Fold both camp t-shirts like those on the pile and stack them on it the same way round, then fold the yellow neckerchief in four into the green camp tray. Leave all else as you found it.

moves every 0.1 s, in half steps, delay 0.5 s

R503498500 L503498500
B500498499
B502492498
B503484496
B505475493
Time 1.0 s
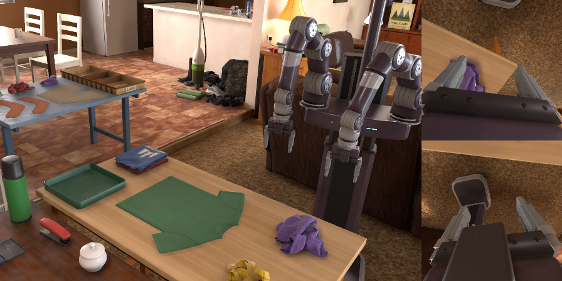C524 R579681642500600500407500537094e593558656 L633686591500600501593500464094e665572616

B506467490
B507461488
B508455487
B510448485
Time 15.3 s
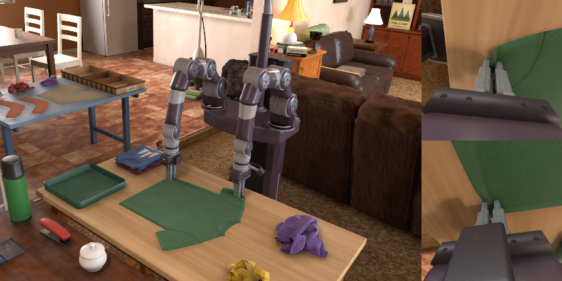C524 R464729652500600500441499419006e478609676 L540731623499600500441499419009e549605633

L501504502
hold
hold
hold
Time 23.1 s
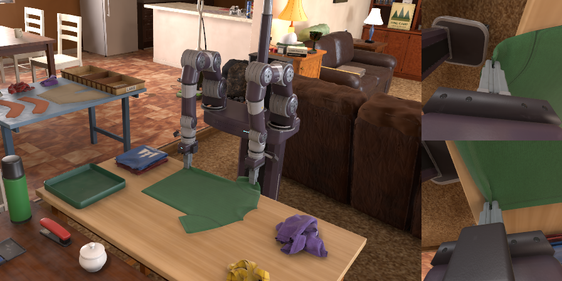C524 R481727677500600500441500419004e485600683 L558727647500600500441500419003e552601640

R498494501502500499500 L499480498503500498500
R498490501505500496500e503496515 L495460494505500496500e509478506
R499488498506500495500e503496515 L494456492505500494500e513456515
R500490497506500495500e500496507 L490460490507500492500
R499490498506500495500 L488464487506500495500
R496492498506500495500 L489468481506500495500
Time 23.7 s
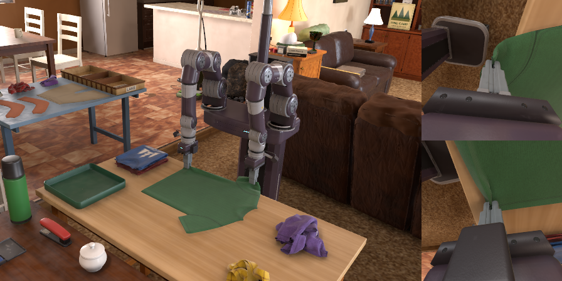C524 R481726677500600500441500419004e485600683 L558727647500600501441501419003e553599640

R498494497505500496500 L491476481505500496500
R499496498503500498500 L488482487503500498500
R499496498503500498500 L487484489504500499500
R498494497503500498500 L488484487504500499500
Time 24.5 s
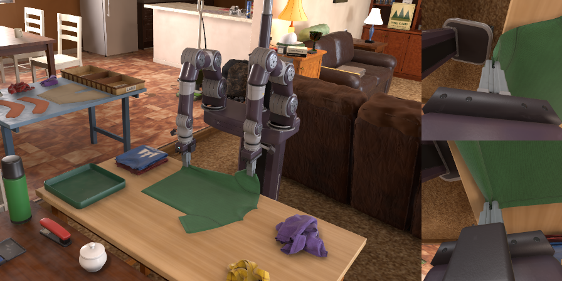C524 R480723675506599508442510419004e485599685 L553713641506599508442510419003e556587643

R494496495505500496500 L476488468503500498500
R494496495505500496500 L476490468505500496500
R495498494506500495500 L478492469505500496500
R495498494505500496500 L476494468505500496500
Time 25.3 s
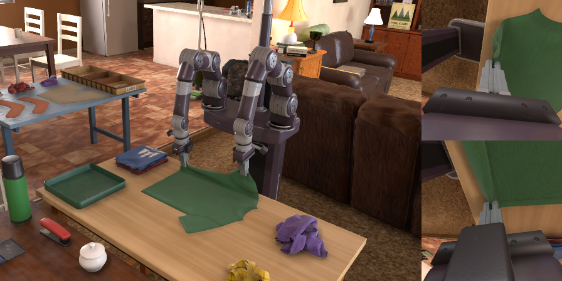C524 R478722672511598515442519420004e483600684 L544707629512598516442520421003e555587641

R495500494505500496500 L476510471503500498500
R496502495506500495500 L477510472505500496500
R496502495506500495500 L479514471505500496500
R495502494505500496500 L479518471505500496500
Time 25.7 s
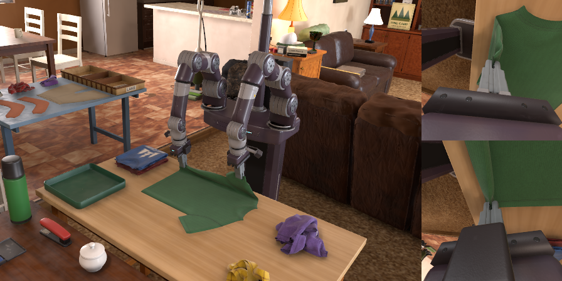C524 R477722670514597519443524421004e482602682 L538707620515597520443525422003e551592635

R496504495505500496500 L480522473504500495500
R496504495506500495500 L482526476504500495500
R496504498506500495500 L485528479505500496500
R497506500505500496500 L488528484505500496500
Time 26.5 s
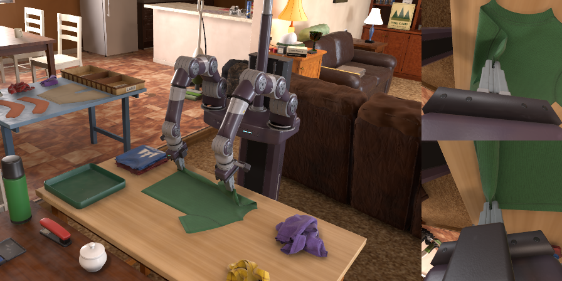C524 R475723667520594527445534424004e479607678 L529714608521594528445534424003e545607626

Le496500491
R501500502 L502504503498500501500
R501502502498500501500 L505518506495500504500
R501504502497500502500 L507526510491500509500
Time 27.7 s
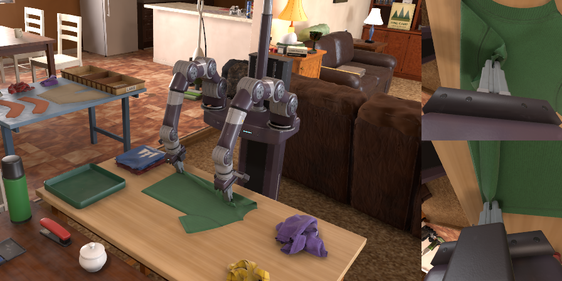C524 R474726667521593529445536425004e478611677 L528726607516596522443527422003e544612624

hold
R501498502500500500500
hold
R501498502500500500509 L501498502500500500509
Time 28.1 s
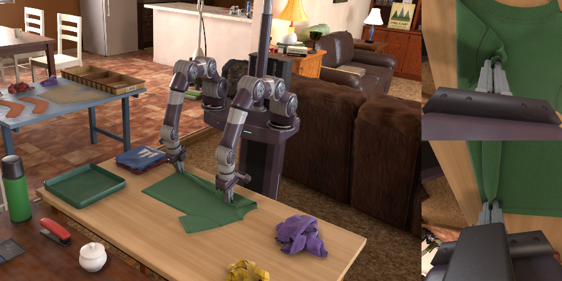C524 R474726666520594528445534424006e478611677 L529728607512598517443521421015e544611625

hold
R500498500
hold
R500498500500500500509 L501498502500500500509
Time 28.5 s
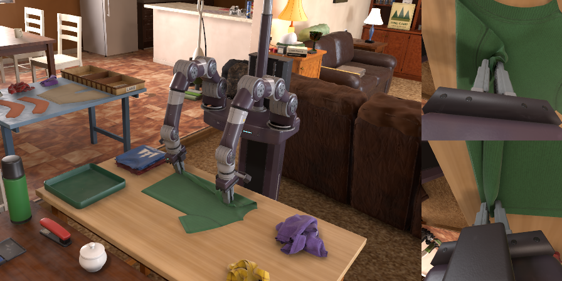C524 R474726666520594527445534424015e478611677 L529728607512598517443521421015e544611625

hold
hold
hold
hold
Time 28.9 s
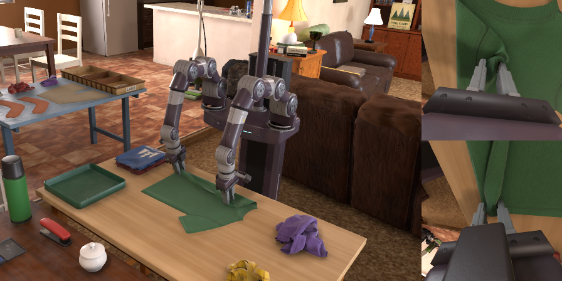C524 R474726666520594527445534424024e478611677 L529727607512598517443521421024e544611625

R498500497489500508500 L495500496494500505500
R495500494479500515500 L490500490487500509500
R494498492476500518500 L489500488484500512500
R493500490474500519500 L489500488484500512500
R492500489474500519500 L487500485484500512500
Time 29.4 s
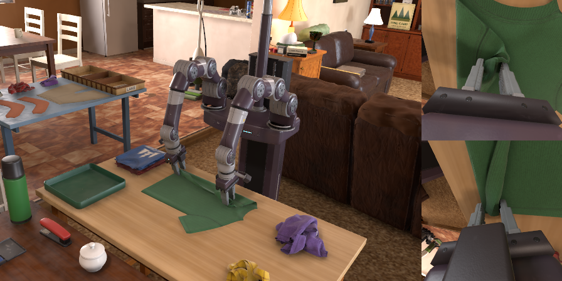C524 R474726666520594527445534424033e478611677 L529727607512598517443521421033e544611625

R492500489477500517500 L485500483485500511500
R492498489487500509500 L485498483
R492498489495500504500 L486498481
R487500485 L485500479
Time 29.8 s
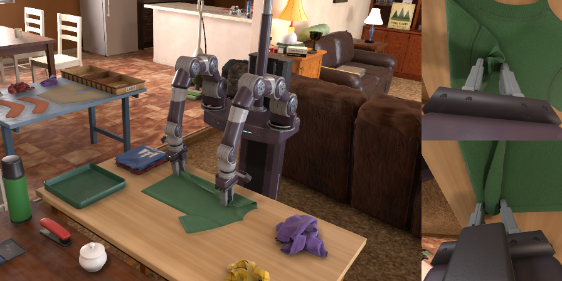C524 R472727664508599511441513420033e481606680 L526728605505600506441508419033e544609626

R485500483 L483500477
R486498481 L482498476
R485500479 L481498474
R482500476 L482498476
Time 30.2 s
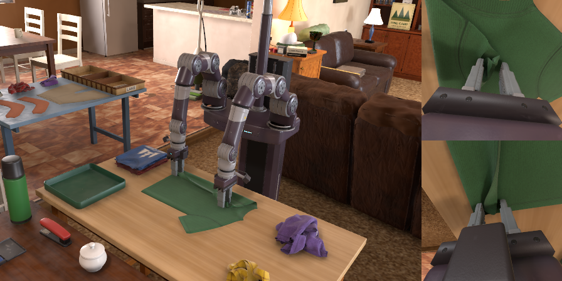C524 R470727661500600500441500419033e482604682 L523728601500600500441500419033e544609627

R482498476 L481498474498500501500
R482494476 L480494475
R482490476 L482490479
R481480474 L483478477
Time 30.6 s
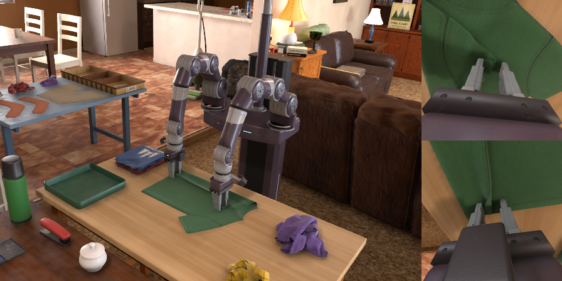C524 R467727657500600500441500419033e481606681 L519728596500600500441501419033e544612625

R478466474 L483466477
R478456474 L483456477
R480454473 L485454479
R488470484 L491468487
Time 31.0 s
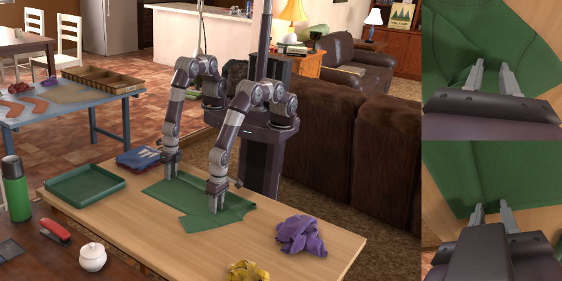C524 R463727651500600500441500419033e479608679 L515728590500600500441500419033e543615624

R496490495
hold
hold
B501500500
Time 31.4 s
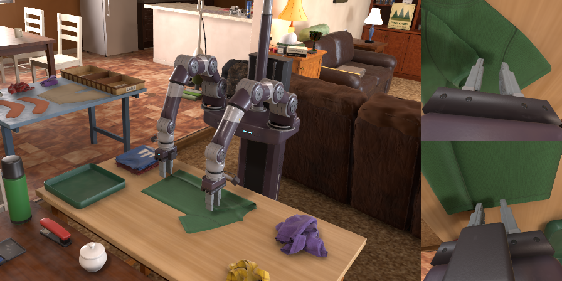C524 R458719645500600500441500419033e479605679 L511720584500600500441500419033e543614623

B509500500
B522500500
B534499500
B538499500
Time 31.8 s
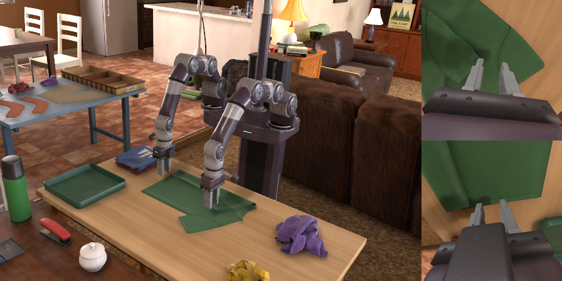C524 R457717644500600500441500419033e479604680 L510718583500600500441500419033e543613624

B535500500
B524500500
hold
hold
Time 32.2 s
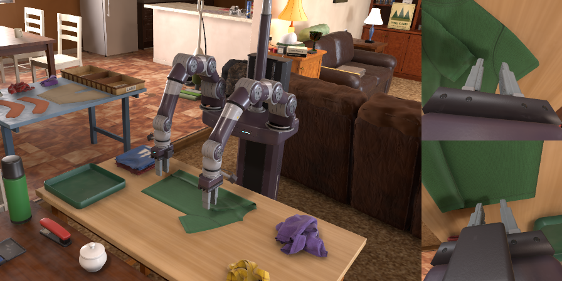C524 R453716637500600499441499419033e474604673 L506717577499600499441499419033e538613616

hold
hold
hold
hold
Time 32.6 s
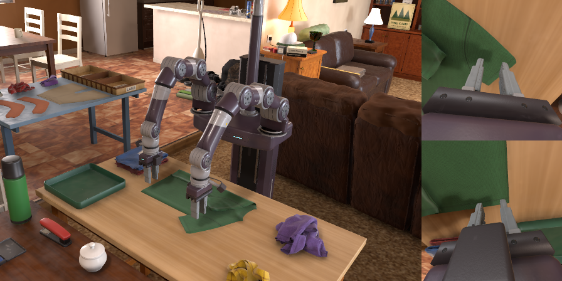C524 R445717627501600500441501419033e468604664 L498719567500600500441500419033e532613608

hold
hold
hold
hold
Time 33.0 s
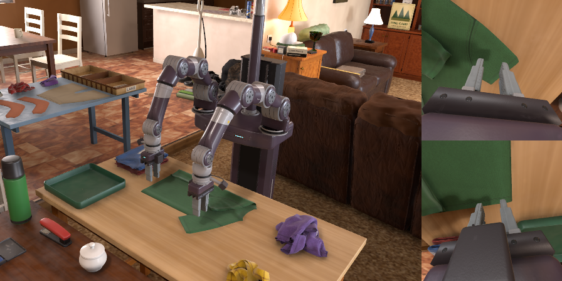C524 R447717629500600500441500419033e468604664 L500718568500600500441500419033e532613608

R489510491 L485510486500500500504
R477522482 L471522474500500500508
R477528482 L471528474
R483526487 L477526479
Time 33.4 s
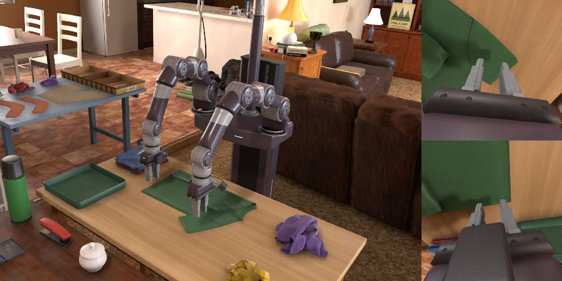C524 R446717629500600500441500419033e468604664 L499718568500600500441500419033e532613608

R491524494 L486524488
R497524500 L495524496
R498524501 L499524498
R498522501 L499524498
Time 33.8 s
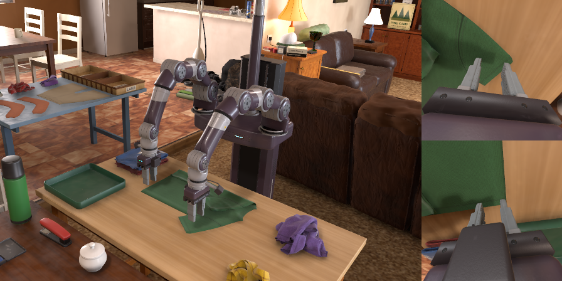C524 R443720626500600500441500419033e466607663 L495721564500600500441500419041e530618607

R501514502 L500514500
L501502502
hold
R501498502
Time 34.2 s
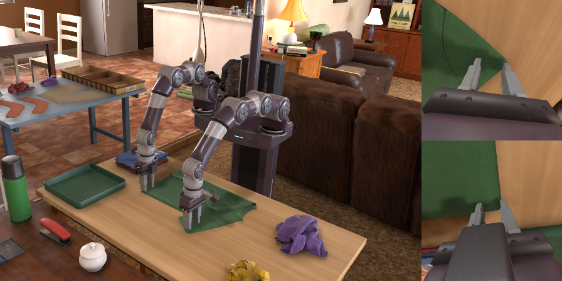C524 R441726624500600500441500419033e464613660 L493727562500600500441500419041e528627605

hold
R501500502 L500500500
R501502502 L501504502
R501504502 L501504502
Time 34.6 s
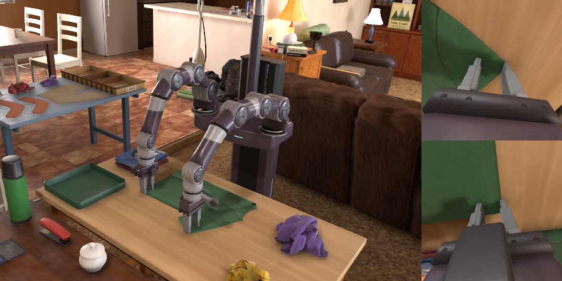C524 R441729624500600500441500419033e463616660 L493730561500600500441500419041e528630605

R501504502 L501504502
R501506502 L501506502
hold
R501504502
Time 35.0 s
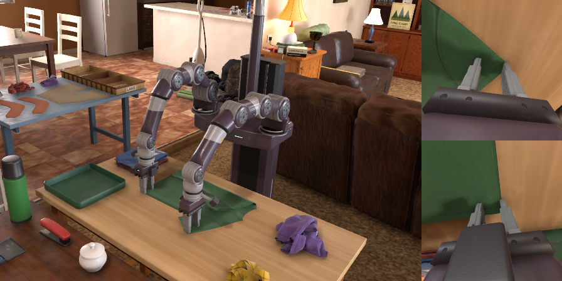C524 R441729624500600500441500419033e463616660 L492730561500600500441500419041e528630604

R501504502500500500492 L501506502500500500491
hold
L502504503
hold
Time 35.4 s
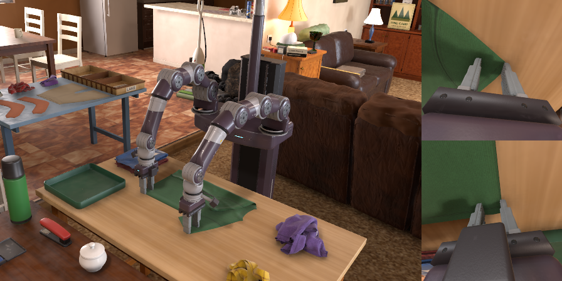C524 R441729624500600500441500419033e463617659 L493731561500600500441500419041e528631604

R500504500500500500496 L501504502500500500494
hold
R500504500498500501493 L501504502500500500493
hold
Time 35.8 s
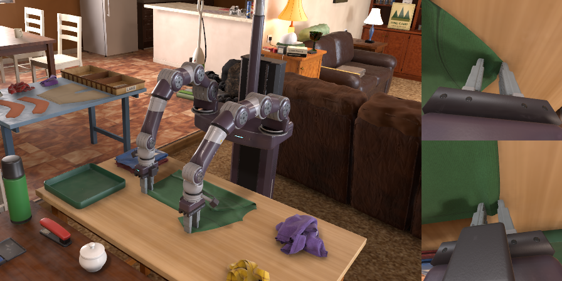C524 R441729624500600500441500419025e463617659 L492731561500600500441500419032e528632604

R501502502500500500495 L501504502500500500492
hold
R500504500500500500497 L502506503500500500496
L502504503
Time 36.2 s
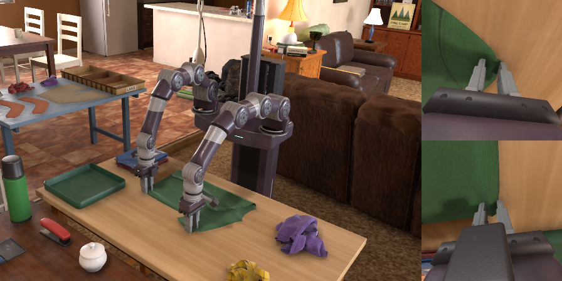C524 R441729624500600500441501419015e463617659 L492731561499600500441499419019e528631604

L502504503502500499495
hold
hold
L501506502
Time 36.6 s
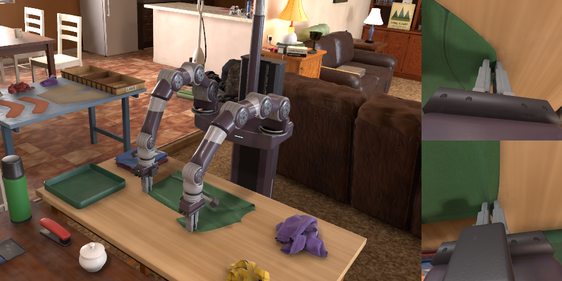C524 R441729624500600501441501419006e463617659 L492731561499600500441499419006e528631604

hold
hold
L501504502
hold
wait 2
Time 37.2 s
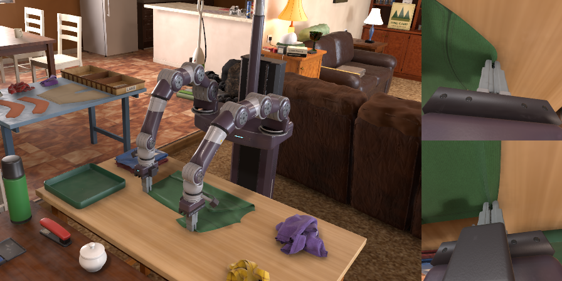C524 R441729624500600501441501419006e463617659 L492731561500600500441500419004e528632604

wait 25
L501506502
hold
L502504503
hold
hold
hold
hold
hold
hold
L501506502
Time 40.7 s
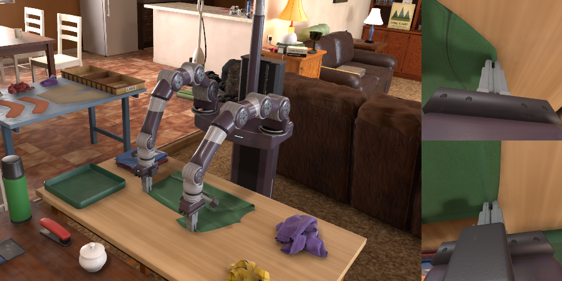C524 R441729624500600501441501419006e463617659 L492731561500600500441500419004e528632604

hold
L501504502
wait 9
R501498502498498501500 L504486505497500500500
R502492503497498502500 L507468510496500501500
R504486505495500504500 L509458513497500502500
R505482506494500502500 L512456516497500502500
R506484508 L515460517
R506484508497500502500 L515466521498500501500
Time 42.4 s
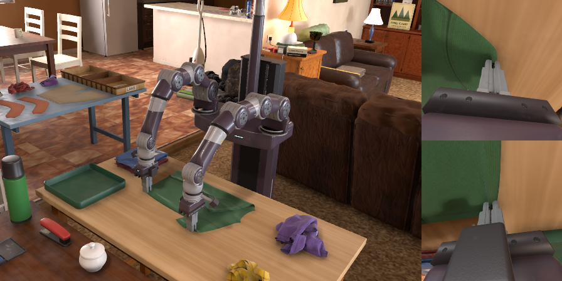C524 R441729624500600501441501419006e463617659 L492731561500600500441500419004e528632604

R507486510 L518470524498500501500
R508488511498500501500 L521472529498500501500
R508490511498500501500 L522476531498500501500
R508490511497500502500 L524480532498500501500
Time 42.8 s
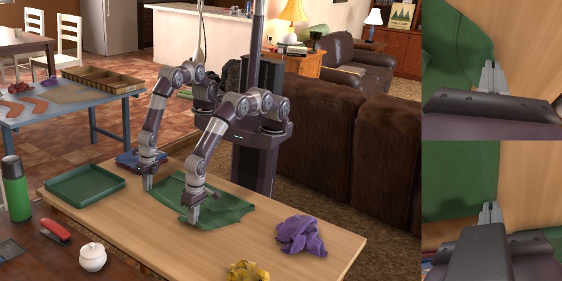C524 R441727625499600497441497419006e464614661 L494723563498600497441497419004e529621607

R509490513 L525482531498500501500
R509492513498500501500 L525484531498500501500
R509492513498500501500 L525488534498500501500
R509494513497500502500 L526492536498500501500
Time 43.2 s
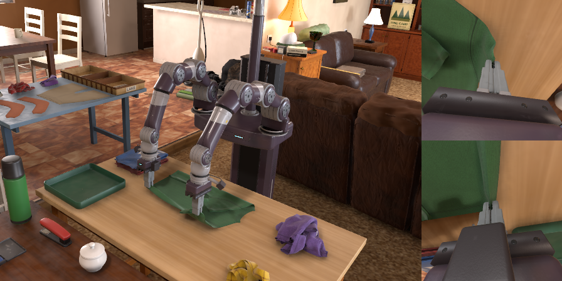C524 R443724627497600495441495419006e466609663 L498716569497600495441494420004e532608611

R509496513 L526494536498500501500
R511498515498500501500 L526498536498500501500
R509498513498500501500 L525502534498500501500
R509500513497500502500 L525506534498500501500
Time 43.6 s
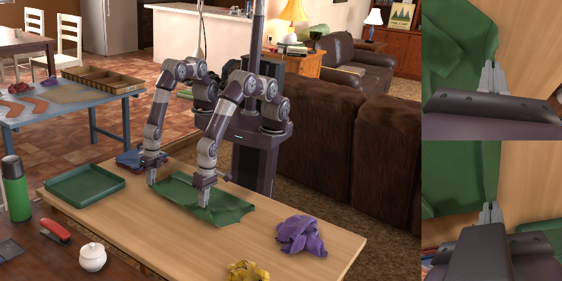C524 R444722629496600494441493419006e467607664 L503713575496600493441492420004e535602614

R509500513 L525508534497500502500
R509500513498500501500 L525508534
R509502513497500502500 L525512534498500501500
R508504511 L524518532498500501500
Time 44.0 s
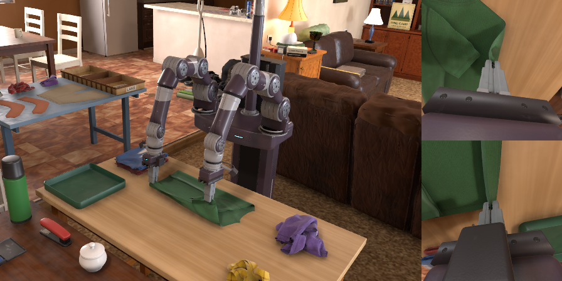C524 R446722632495600492441491419006e468605666 L508712583495600492441490420004e537597618

R510506510497500502500 L521522529497500502500
R509508509 L520526525497500502500
R506508508497498502500 L517530520497500502500
R506510508497500502500 L513532518497500502500
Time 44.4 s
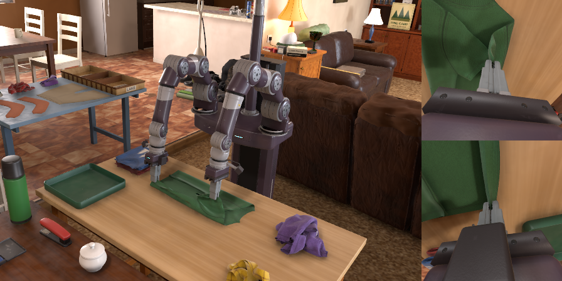C524 R448722634494599490442488420006e469604667 L514714590493599490441488420004e539594620

R505512506497500502500 L511536515497500502500
R504512505497500502500 L508536511497498502500
R502508503 L505522506
L502506503498500501500
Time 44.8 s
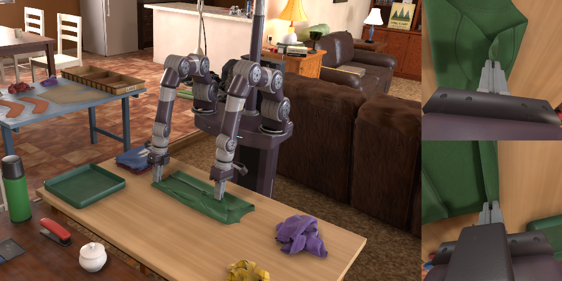C524 R450724636492599488442486420006e469604667 L518719596492599488441486420004e539596621

hold
hold
R501498502500500500503 L500496500500500500510
R501496502500500500507 L501496502502500499509
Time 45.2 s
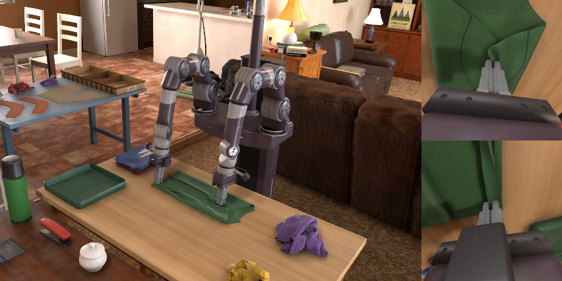C524 R451727637490599486442483420006e470606667 L520728599491599486442483420004e542605625

R500496503502500499500 L501496502
R500496503502500499507 L501496502502500499506
R502498503502500499500
R502498503502500499506 L501498502503500500511
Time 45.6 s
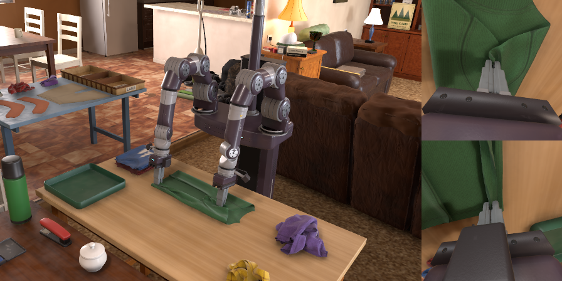C524 R451727637490598486442483420006e470606667 L520728599490598485442482421004e542605626

hold
R502500503503500500503 L501498502502500499503
R505500506506502498500 L504498505505500496500
R507500510506502495500 L508502511508500494500
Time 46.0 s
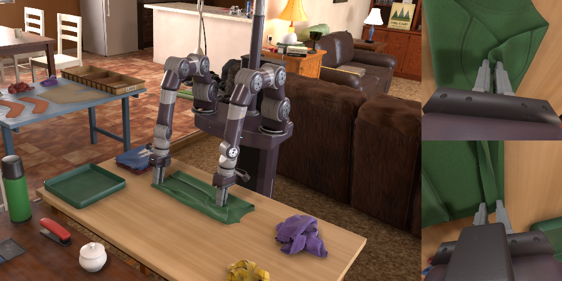C524 R451726638491599487442484420020e469606667 L520727599491599487442484420015e541604624

R512504516510500493500 L513504518510500493500
R515504521511498492500 L519504526510500493500
R518502524508500494500 L521502529506500495500
R518498524505500496500 L521500529505500496500
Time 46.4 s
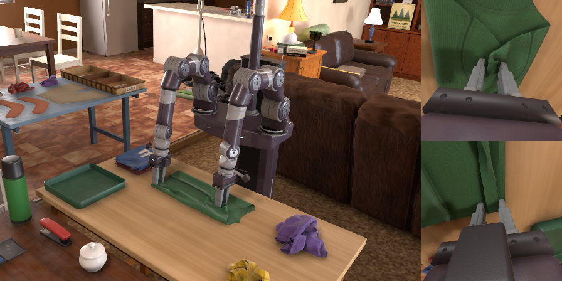C524 R451726638491599488442485420029e469606667 L520727599491599488442485420029e539603622

R517498523503500498500 L522498531503500498500
R517498523503500498500 L522500531503500498500
R517498523 L521500529503500498500
R517496523503500498500 L521500529503500498500
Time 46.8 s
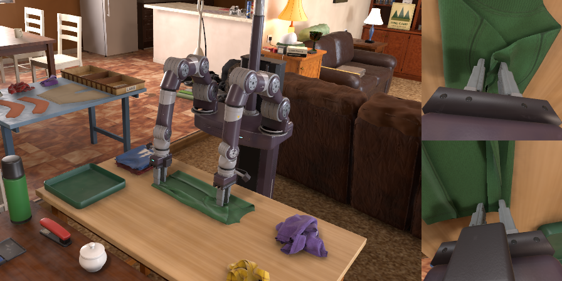C524 R453727641496600495441494419029e469606666 L523728603496600495441494419029e535602617

R517496523 L520498527
R515490521502500499500 L520492525502500499500
R515476521 L520478525
R515460521 L518464524
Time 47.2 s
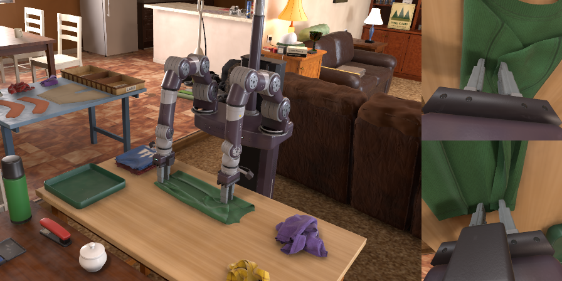C524 R457727646498600498441497419029e470604667 L528728610498600498441498419029e536601619

R515446521 L517450523
R514442519 L515446521
R510462510 L511466515
L505490506
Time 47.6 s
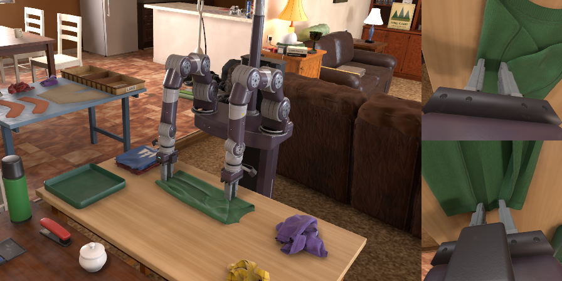C524 R460726650499600500441499419029e471603668 L531727614499600500441499419029e538600621

R500500500
L500500500
hold
hold
